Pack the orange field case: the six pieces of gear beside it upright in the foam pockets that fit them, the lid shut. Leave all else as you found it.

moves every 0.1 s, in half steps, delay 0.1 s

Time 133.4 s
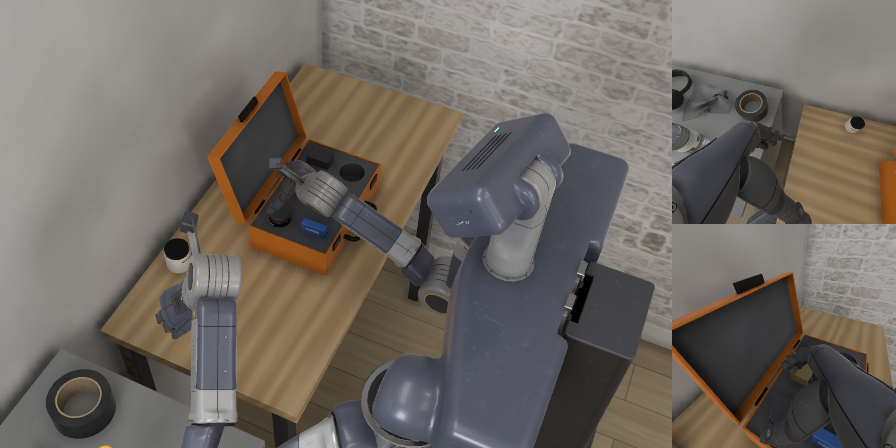C550 R469838545444582514522499597082t515498624i524595626m507595626r490540566l479539559e556835486 L445797453528581552591460513096t515512623i521394624m504394625r487393622l472396602e454781360

R436506423499486503500e478494510
R430512429498484501500
R422518449500484500500
R411522466500484500500
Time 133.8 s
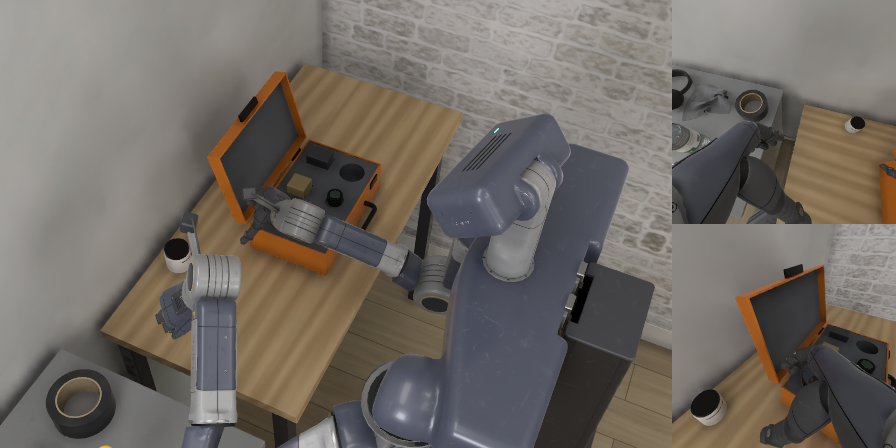C550 R453841528442582507511499599082t515498624i524595626m507595626r490540566l479539559e549833488 L445797453528581552591460513096t515512623i521394624m504394625r487393622l472396602e454781360

R409528490498482501500
R411532513498482501500
R421532528500484500500
R431532533501488502500
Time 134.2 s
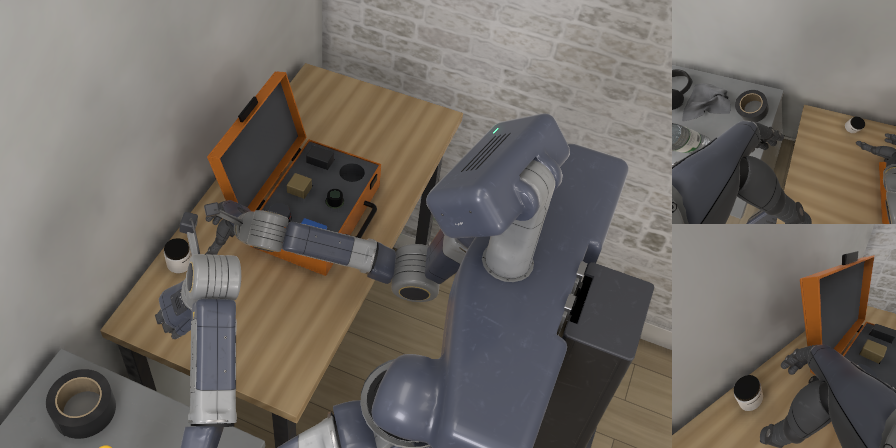C550 R433848527442582499498500600082t515498624i524595626m507595626r490540566l479539559e537827492 L444797453528581552591460513096t515512623i521394624m504394625r487393622l472396602e454781360

R451530528501492502500
R471524519500494500500
R489512510
R499502504
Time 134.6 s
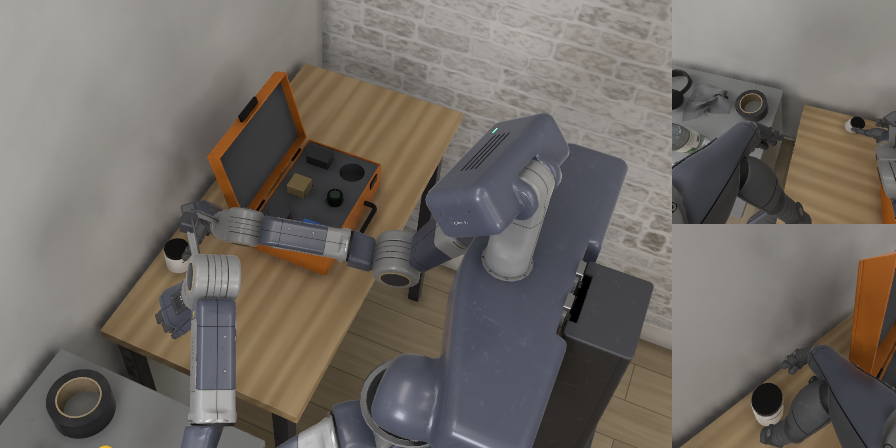C550 R422854532443582496492500600082t515498624i524595626m507595626r490540566l479539559e532823495 L444797453528581552591460513096t515512623i521394624m504394625r487393622l472396602e454781360

hold
hold
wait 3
R503500501
hold
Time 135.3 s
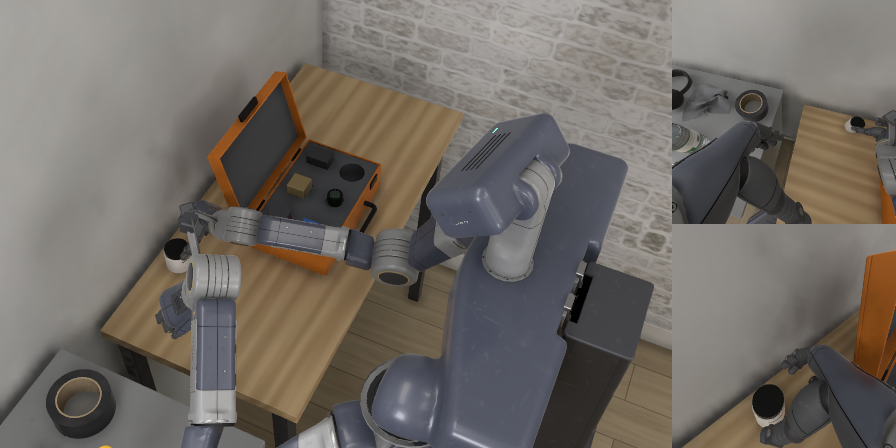C550 R422854532442582496492500600082t515498624i524595626m507595626r490540566l479539559e532823495 L445797453528581552591460513096t515512623i521394624m504394625r487393622l472396602e454781360

R503498501
hold
hold
R493514498t500505500i500496500m500496500
R484528497
